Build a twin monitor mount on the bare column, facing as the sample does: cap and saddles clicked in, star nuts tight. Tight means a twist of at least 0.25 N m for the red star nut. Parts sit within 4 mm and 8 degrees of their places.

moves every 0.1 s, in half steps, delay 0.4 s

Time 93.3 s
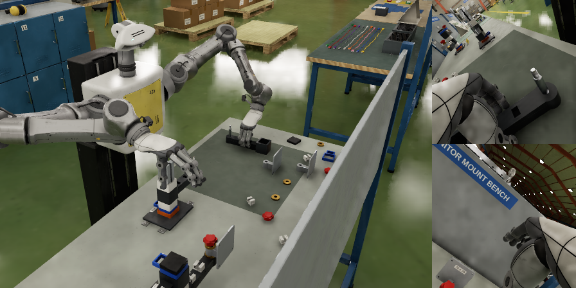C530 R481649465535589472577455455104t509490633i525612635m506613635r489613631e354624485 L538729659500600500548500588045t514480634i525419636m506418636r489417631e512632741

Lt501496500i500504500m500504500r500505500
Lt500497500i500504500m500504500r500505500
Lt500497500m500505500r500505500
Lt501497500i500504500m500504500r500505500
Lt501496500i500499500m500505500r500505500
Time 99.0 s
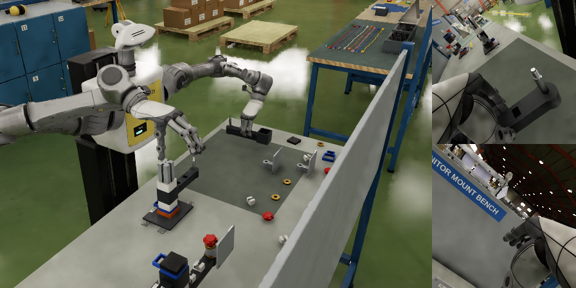C530 R481627465535589472577455455104t509490633i525612635m506613635r489613631e358622483 L538716659500600500548500588023t515471634i521431635m507431635r489431632e503672750

Lt503450474r500509497 B498500500
Lt503450474 B489499500
Lt503450474 B474499500
Lt503451474 B462498500
Lt503451474 B460498500
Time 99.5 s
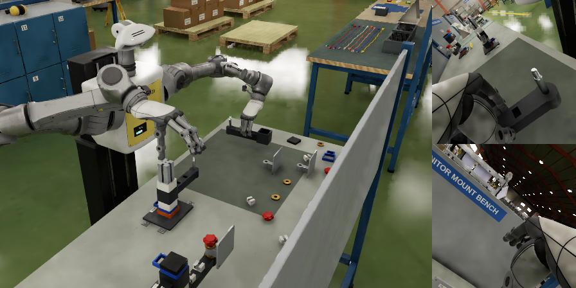C530 R481627465535589472577455455104t509490633i525612635m506613635r489613631e358622483 L538717659500600500548500588023t515471634i521431635m507431635r489431631e503672750

Lt503451474 B468498500
Lt503451474 B483499500
Lt502451474
Lt502451474
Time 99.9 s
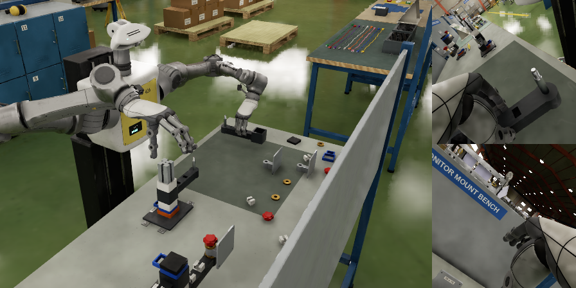C530 R473627469535589472577456455104t509490633i525612635m506613635r489613631e349622488 L530717663500600500548500588023t515471634i521431635m507431635r489431632e494672755

Lt502451474
Lt502451474
Lt502451474
Lt502451474
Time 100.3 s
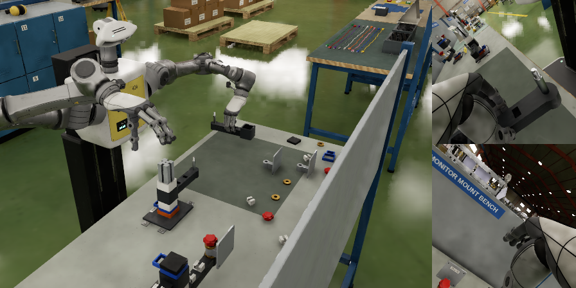C530 R463626474536589472577455455104t509490633i525612635m506613635r489613631e342622492 L521716668501600500548500588023t515471633i521431635m507431635r489431632e487672759

Lt502451474
Lt502451474
Lt502451474
L496494501t501451474
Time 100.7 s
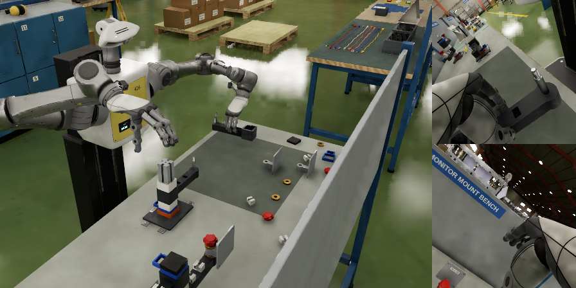C530 R464626474536589472577455455104t509490633i525612635m506613635r489613631e342622492 L521716667501600500548500588023t515471633i521431635m507431635r489431632e487672759

L495474495500498500500t501451474
L496448483500496500500t501451474
L496430456500492498500t501451474
L495422425500488500500t501451474
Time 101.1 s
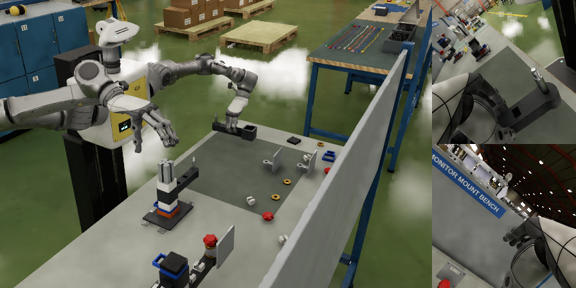C530 R465627473535589472577455455104t509490633i525612635m506613635r489613631e342622492 L522717667500600500548500588023t515471633i521431635m507431635r489431632e487672759

L491428406500484500500t501451474
L489438397498480500500t501451474
L486446392498480500500t501451474
L484452392498478500500t501451474
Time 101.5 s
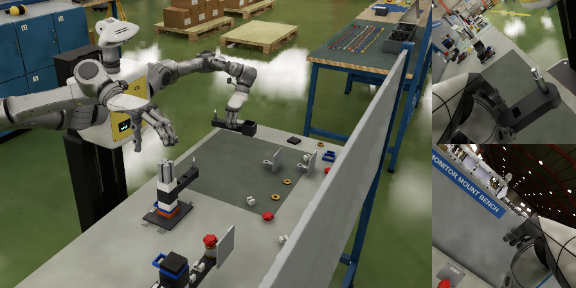C530 R464627473535589472577455455104t509490633i525612635m506613635r489613631e342622492 L521705660501600501544499590023t515471633i521431635m507431635r489431632e495665754

L480456391496478499500t500451474
L477458388496478501500t500451474
L474462389498476501500t500451474e571524387
L472466389498474500500t500451474
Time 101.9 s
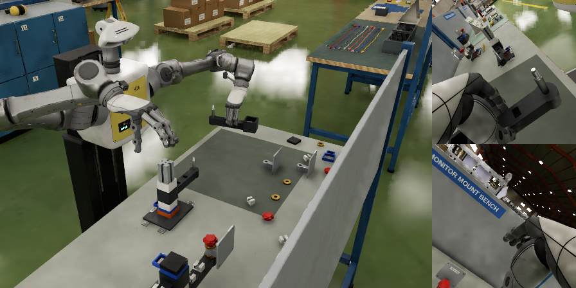C530 R464627473535589472577455455104t509490633i525612635m506613635r489613631e342622492 L519693638500600502531498595023t515471633i521431635m507431635r489431632e511664739

L470468388496474499500t500451474
L468468390496474499500t500451474
L464470391498474500500t500451474
L459472392498474500500t500451474
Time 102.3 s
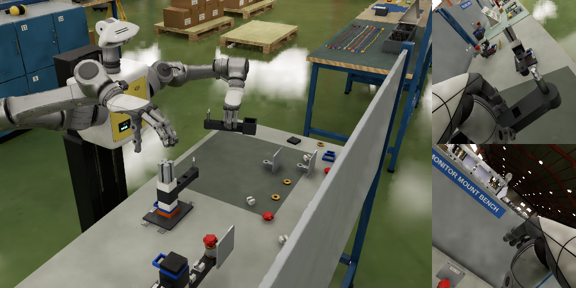C530 R464627473535589472577455455104t509490633i525612635m506613635r489613631e342623492 L515686617499600501516499599023t515471633i521431635m507431635r489431632e523667722

L457474394498472500500t499451474
L456476395498470500500t499451474
L452478397496470499500t499451474e492484357
L448478398497470497500t499451474
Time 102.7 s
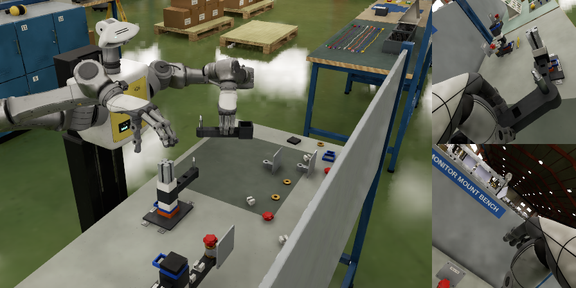C530 R464627473535589472577455455104t509490633i525612635m506613635r489613631e342623492 L508679589499600501494499600023t515471633i521431635m507431635r489431632e535665686

L443480403498470500500t499451474
L440482406498470500500t499451474
L435482407498468500500t499451474
L432484410498466500500t499451474e450444388
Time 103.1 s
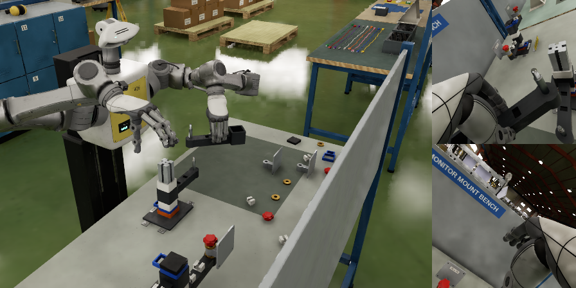C530 R464627473535589472577455455104t509490633i525612635m506613635r489613631e342622492 L500675569498600501475499597023t515471633i521431635m507431635r489431632e535662663

L427486415498466500500t499451474e441420398
L422486420496466499500t499451474e433414407
L417490425496466499500t499451474e420412410
L413494433498466500500t499451474e409418413
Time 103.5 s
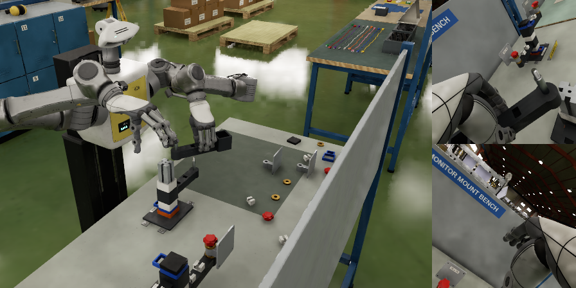C530 R464627473535589472577455455104t509490633i525612635m506613635r489613631e342622492 L485672545498600500450499587023t515471633i521431635m507431635r489431632e525650629

L413496443498466500500t499451474e403416424
L418500456498470500500t499451474e401414440
L433506472498476500500t499451474e413430457
L450512484498482500500t499451474e435462469
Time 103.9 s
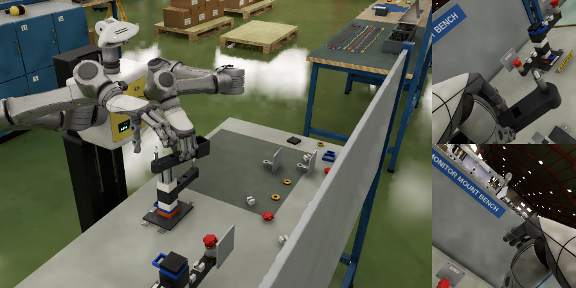C530 R464627473535589472577455455104t509490633i525612635m506613635r489613631e342622492 L471670529498600499432499573023t515471633i521431635m507431635r489431632e514636614

L473508494498490500500t498451474e466492480
L490502500t498451474
Lt498451474
Lt498451474
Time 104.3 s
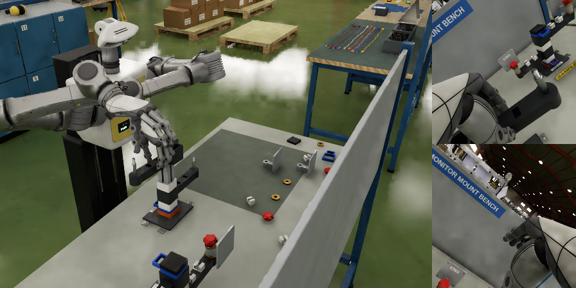C530 R464627473535589472577455455104t509490633i525612635m506613635r489613631e342622491 L452672518499600499417500555023t515471633i521431635m507431635r489431632e491617600

Lt498451474
Lt498451474
L499494504t498451474
Lt498451474
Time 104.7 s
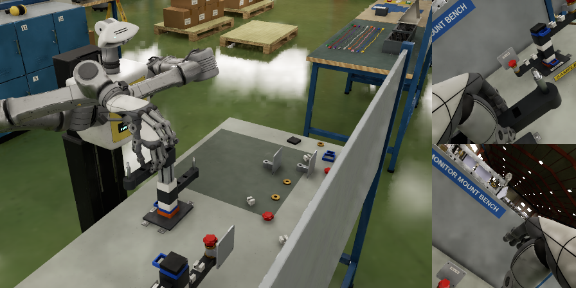C530 R464627473535589472577455455104t509490633i525612635m506613635r489613631e342622491 L450673517499600498415500553023t515471633i521431635m507431635r489431632e490618599

L499494506t498451474
Lt498451474
Lt498451474
Lt498451474
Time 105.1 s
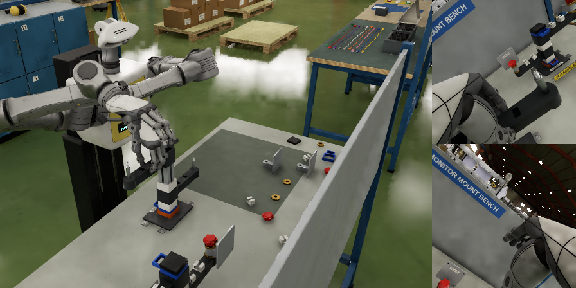C530 R464627473535589472577455455104t509490633i525612635m506613635r489613631e342622492 L450673517499600498415500553023t515471633i521431635m507431635r489431632e490618599

L503496505500498502500t498451474
L510494511498496510500t499451474
L513494513497496512500t499451474m498515493
L508500510498498508500t499451474r500510496
L501502504t499451474
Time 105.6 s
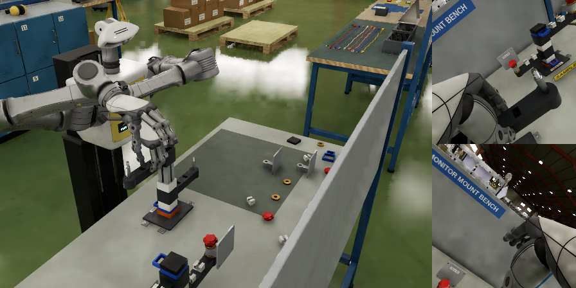C530 R464627473535589472577455455104t509490633i525612635m506613635r489613631e342622492 L450673518499600498415500553023t515471633i521431635m507431635r489431632e490617599

L494502501t498451474
L492500500499500498500t498451474m501514494r500508497
L495500503497500495500t499451474
L499502506495500495500t499451474
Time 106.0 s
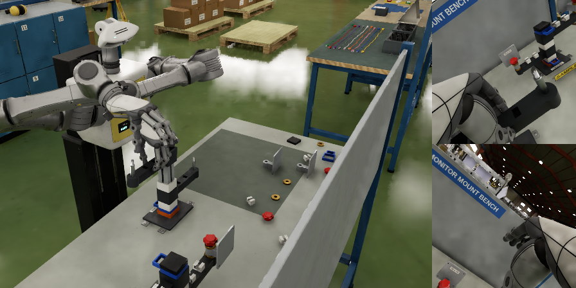C530 R464627473535589472577455455104t509490633i525612635m506613635r489613631e342622492 L452673519492600497414495551023t515471633i521431635m505431635r488432631e494619601

L501506506495500495500t499451474
L499508506494500499500t499451474
L499508504491498504500t499451474
L499510504490498506500t499451474m499515494
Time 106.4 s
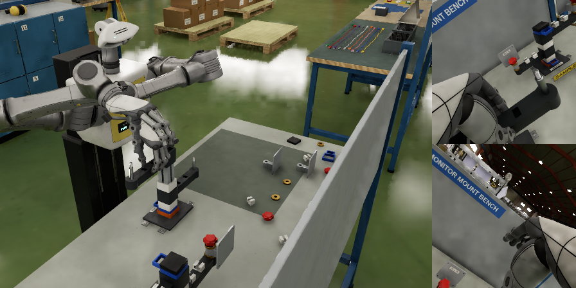C530 R464627473535589472577455455104t509490633i525612635m506613635r489613631e342622492 L451674519494600496414497551023t515471633i521431635m506431635r488431631e493619600

L499512504493500504500t499451474
L498508501t499451474
Lt499451474
Lt499451474
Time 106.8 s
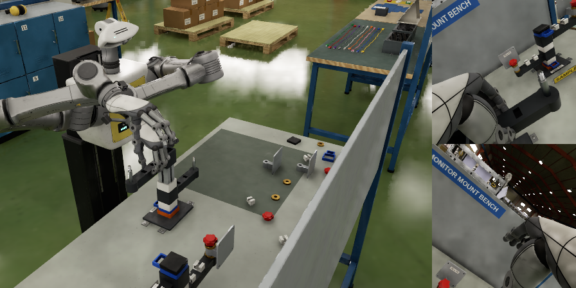C530 R464627473535589472577455455104t509490633i525612635m506613635r489613631e342622491 L451676519495599490414501551023t515471633i522431635m506431635r488431631e495621601

Lt499451474
Lt499451474r500508497
L499500504t499451474
L499508504t499451474
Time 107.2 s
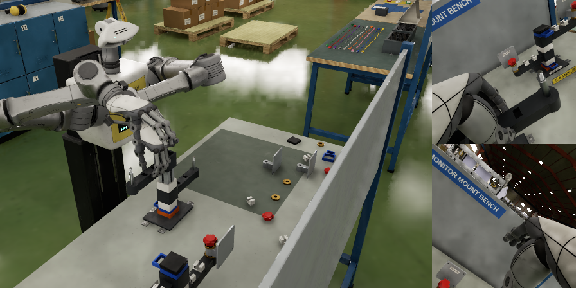C530 R464627473535589472577455455104t509490633i525612635m506613635r489613631e342622492 L451678519494599488414501551023t515471633i522431635m505431635r488431631e496623601

L500516502t499451474r500507498
L499522504t499451474
L499526504t499451474
L499530504498498501500t499451474e503516497
L499532504t499451474
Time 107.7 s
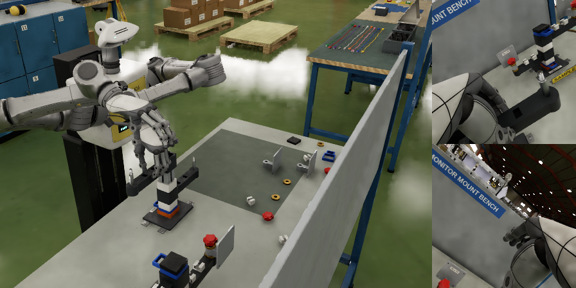C530 R464627473535589472577455455104t509490633i525612635m506613635r489613631e342622492 L451680519494599488414501551023t515471633i522431635m505431635r488431631e496624601

L499532504498500501500t499451474
L499528504t499451474
L499516504t499451474
L499508504t499451474
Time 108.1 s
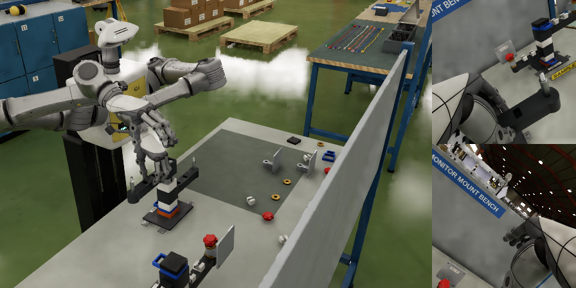C530 R464627473535589472577455455104t509490633i525612635m506613635r489613631e342622492 L451688519493599487414501551023t515471633i522431635m505431635r488431631e497627600

Lt499451474
Lt499451474
Lt499451474
Lt499451474
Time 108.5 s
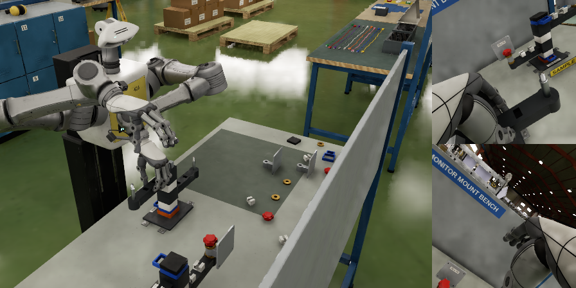C530 R464627473535589472577455455104t509490633i525612635m506613635r489613631e342622492 L451692519493599487414501551023t515471633i522431635m505431635r488431631e497630600

L500502502t497468487i500518493m501509496r500504499
Lt499494499i500503500m500502500r500501500
L500500502t500501500i500499500m500499500r500499500
hold
Li500499500m500499500r500499500
Lt500499500i500499500m500499500r500499500
Lt500502499i499496500m499496500r500496500
Lt499506499i501491500m500492500r500492500
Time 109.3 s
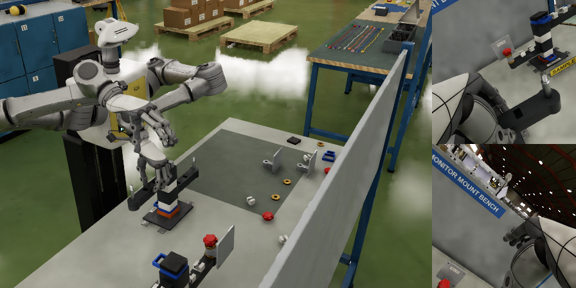C530 R464627473535589472577455455104t509490633i525612635m506613635r489613631e342622492 L451692519493599487414501551027t515474634i522430635m505430635r487430631e497631600

Lt499509500i502488500m501490500r501490500
Lt499505500i503492500r501492500
Lt500501501i502497500
Li501501500m501499500
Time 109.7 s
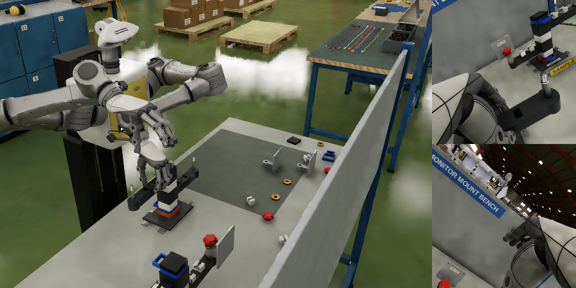C530 R464627473535589472577455455104t509490633i525612635m506613635r489613631e342622491 L451693519493599487414501551034t514476633i521425635m504425635r487426631e497631600

hold
hold
L499472504
L499446504
L499438504
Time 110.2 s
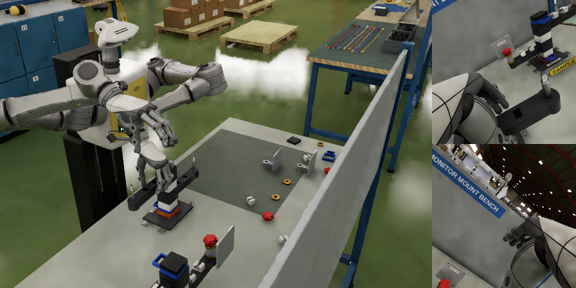C530 R464627473535589472577455455104t509490633i525612635m506613635r489613631e342622492 L451693519493599487414501551046t513481634i524418635m506418635r488418631e497631600

L499446504
L500470502e495480503
L500490502
hold
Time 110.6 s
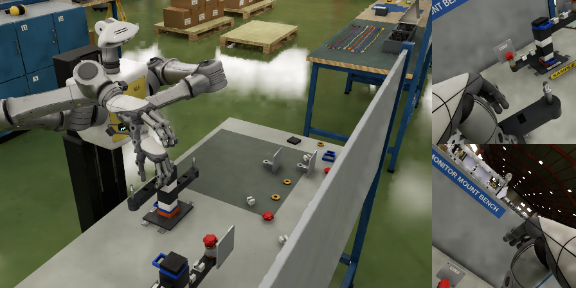C530 R464627473535589472577455455104t509490633i525612635m506613635r489613631e342622492 L451684519493599487414501551045t514480634i524419635m507418635r488418631e497626601

hold
hold
hold
B504500500
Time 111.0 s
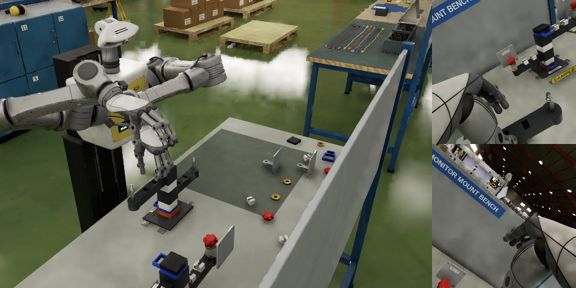C530 R464627473535589472577455455104t509490633i525612635m506613635r489613631e342622492 L451680519493599487414501551045t514480634i524419635m507418635r488418631e497623601

B514501500
B527502499
B536502499
B538502500
B531502500
B518502499
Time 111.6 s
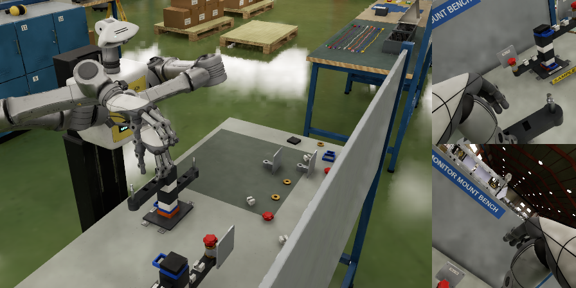C530 R466626472536589472577455455104t509490633i525612635m506613635r489613631e348622489 L453680517493599486414501551045t514480634i524419635m507418635r488418631e502624599

hold
hold
hold
hold
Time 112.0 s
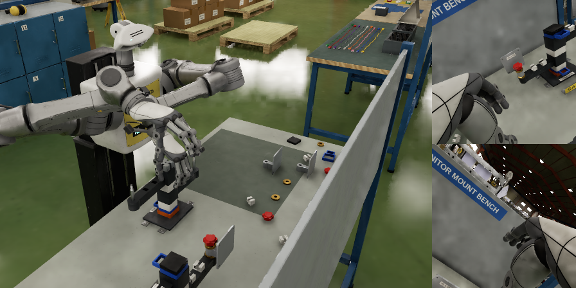C530 R482628463535590473578456455104t509490633i525612635m506613635r489613631e358622483 L469681509492599487414500551045t514480634i524419635m507418635r488418631e513623592

L509502498
hold
hold
hold
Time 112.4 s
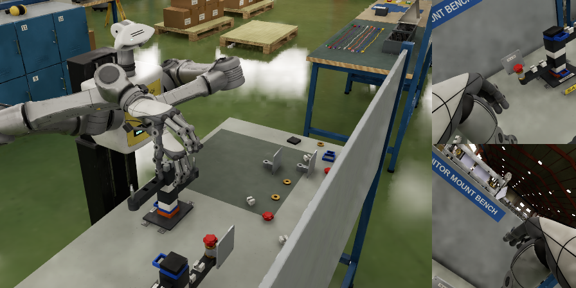C530 R479626465536589472577455455104t509490633i525612635m506613635r489613631e358622483 L466680511493599487414501551045t514480634i524419635m507418635r488418631e513624592

hold
hold
Lt500501500i500498501m500501500
Lt499507501i499491502m499510496r500506498
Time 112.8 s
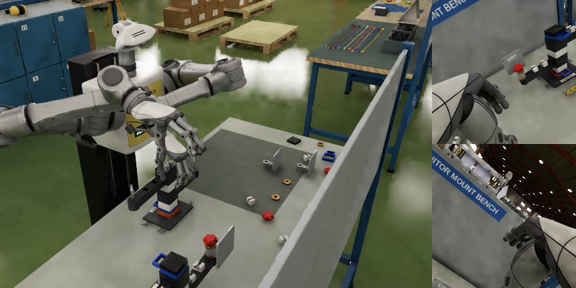C530 R481627464535589472577455455104t509490633i525612635m506613635r489613631e359622483 L468680510493599487414501551045t514480634i524419635m507418635r488418631e513623592

Lt497517502i496480502m499527478r499524487
Lt496525500i494475499m500532456r500536465
Lt497522498i494480497m501521458r501530450
Li496490497r502513458
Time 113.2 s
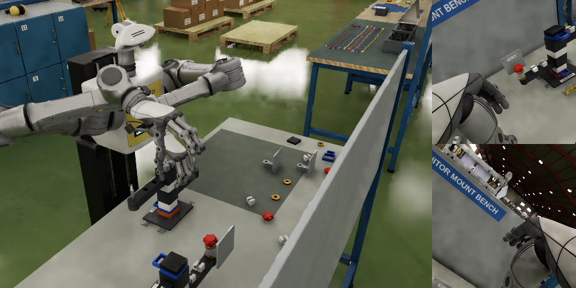C530 R481627464535589472577455455104t509490633i525612635m506613635r489613631e359622483 L468680510493599487414501551046t513480634i524418635m507418635r488418631e513623592

Lm501502491r501502477
Lm500501494
Lm500500495
L509494512500496500500t501494501i499504501
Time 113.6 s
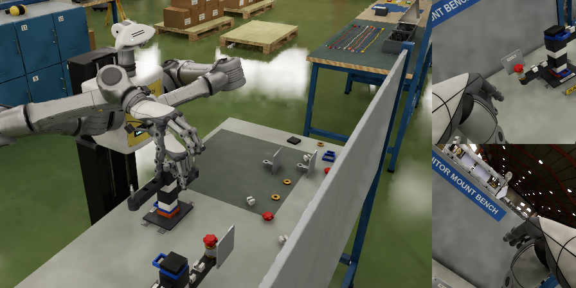C530 R480627464535589472577455455104t509490633i525612635m506613635r489613631e359622483 L467680510493599487414501551066t510504635i519391636m506452593r488455595e513623592

L530486530500490500500t501492501i499505501
L555484548500484498500
L576488563502476499500t500497500
L588494574502472499500t500499500e553492555
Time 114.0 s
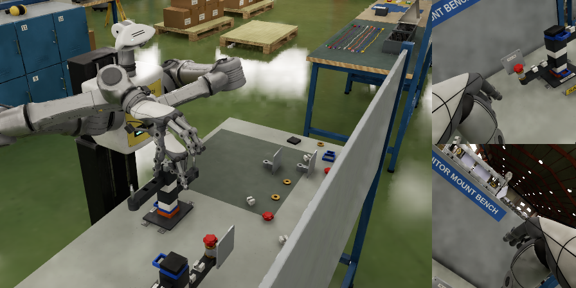C530 R481627464535589472577455455104t509490633i525612635m506613635r489613631e359622483 L468680510493599487414501551072t509510633i517390635m507454581r489457572e514623593

L591498577504472499500e547474564
L592502575504472499500t500494501i500497500m500500499r500499499e538460568
L592502575504470499500t501475501i501516502m500500497r500500497e538472568
L592502575504470499500t500501499i500494498m500499500r500500499e540492565
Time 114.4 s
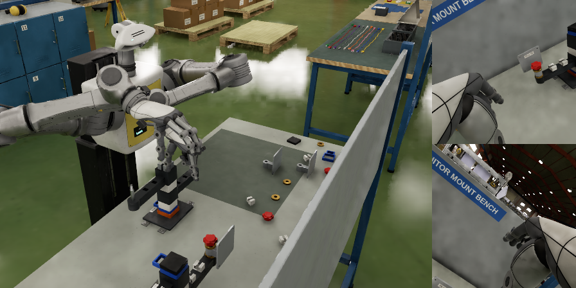C530 R481627464535589472577455455104t509490633i525612635m506613635r489613631e359622483 L481678521495599486407501538059t510502634i516399637m507453581r489457572e524621603

L593504575504470499500t499508499i500495498m500500501r500500501e542502567
L593508575504470499500i500491497e531482571
L593508575504472499500i500499499e521472570
L592506573502472499500e523486569
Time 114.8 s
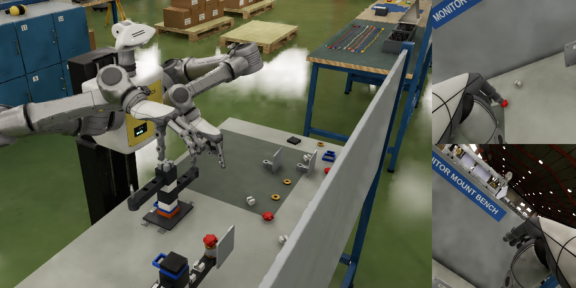C530 R480627464535589472577455455104t509490633i525612635m506613635r489613631e358622483 L499678535498599487402501520050t511493635i516401638m507453579r489456571e531616615

L592510575504470499500e525504567
L592512575504470499500e524510565
L592512573504472499500
L592512573502472500500
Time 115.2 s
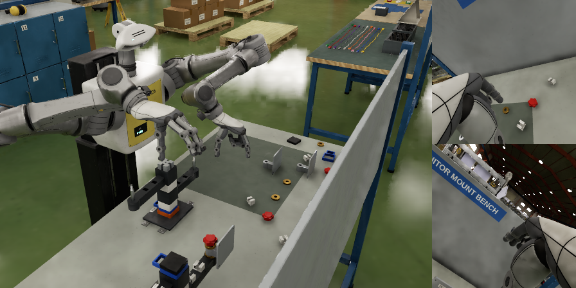C530 R481627464535589472577455455104t509490633i525612635m506613635r489613631e358622483 L522680553501599489400500496060t510501634i516397636m507453580r489456572e540612635

L590514572502472500500
L590514572504472499500
L590516572504472499500e509512549
L592518573502470500500
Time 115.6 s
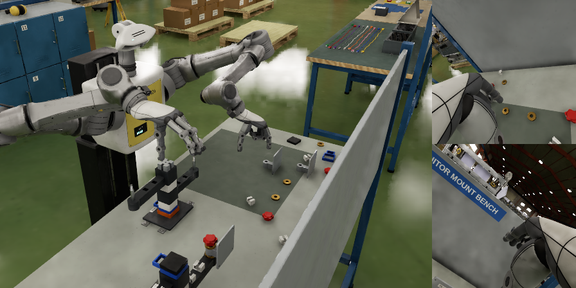C530 R481627464535589472577455455104t509490633i525612635m506613635r489613631e358622483 L540683567503600492403501477060t510501634i516397636m507453580r489456572e544614647

L592518573502470500500
L590520572502472499500
L590522572502472499500
L590524572502472500500e504518526
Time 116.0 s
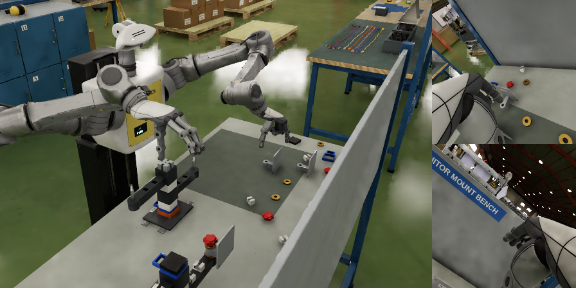C530 R481627464535589472577455455104t509490633i525612635m506613635r489613631e358622483 L560686582503600494410500457060t510501634i516397636m507453580r489456572e547618661

L588526572502472500500
L589528570502474500500
L589532570502474500500
L589536570502472499500
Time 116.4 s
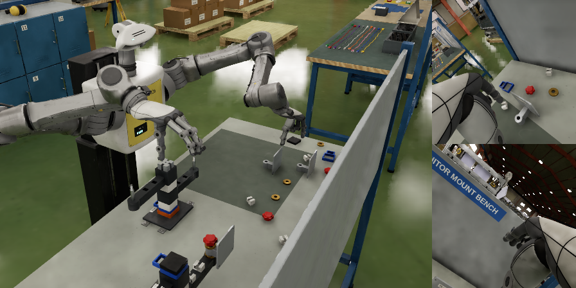C530 R481627464535589472577455455104t509490633i525612635m506613635r489613631e358622483 L583692600503600497424500436060t510501634i516397636m507453580r489456572e548623672

L587540567502474499500e508532492
L584546565500474500500e510536484
L582552564500474500500e512546476
L573558558500478498500
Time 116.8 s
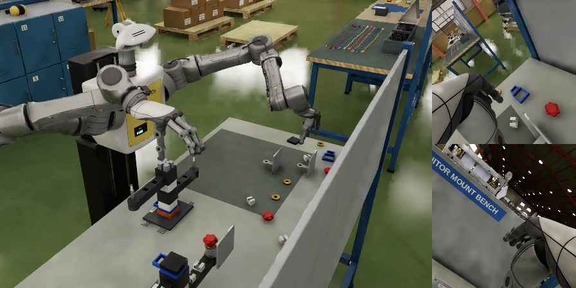C530 R481627464535589472577455455104t509490633i525612635m506613635r489613631e358622483 L602699616502600499439500421060t510501634i516397636m507453580r489456572e550630676

L561566547502482499500
L544564533500488498500
L523558518500494498500
L509540506500498498500
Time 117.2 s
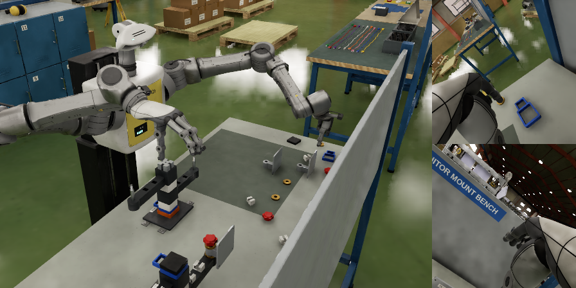C530 R481627464535589472577455455104t509490633i525612635m506613635r489613631e358622483 L621709630500600500456500410060t510501634i516397636m507453580r489456572e552638672

L500518500
hold
hold
hold
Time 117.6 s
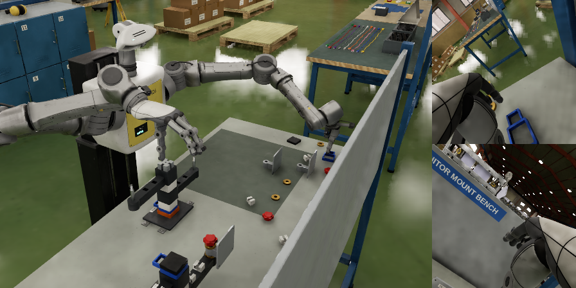C530 R481627464535589472577455455104t509490633i525612635m506613635r489613631e358622483 L629723637500600501463501407060t510501634i516397636m507453580r489456572e553648668

hold
hold
L500500500
hold
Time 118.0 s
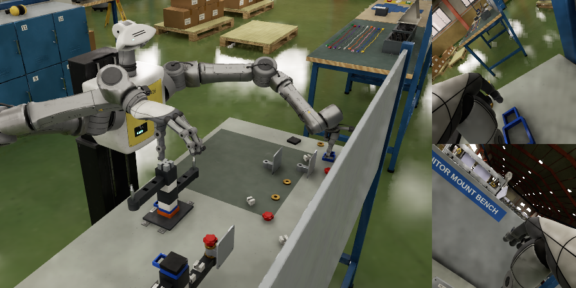C530 R481627464535589472577455455104t509490633i525612635m506613635r489613631e358622483 L629724636500600501463501407060t510501634i516397636m507453580r489456572e553648668

L498498500
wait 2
L498512501
L498524501500498500500
L497526503
